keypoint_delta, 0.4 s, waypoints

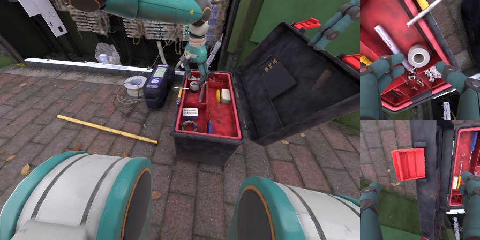R 365 96 286, 0 100 0, -99 0 17, 126, tips 0 -75 146, 12 74 147, -12 74 147. L 66 316 513, 4 99 10, -69 -5 72, 51, tips 0 34 145, 12 -33 146, -12 -33 146. Camera 542, 0 77 64, 100 0 0

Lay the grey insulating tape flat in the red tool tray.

L505536500494499503503500500t500500500i500499500m500499500
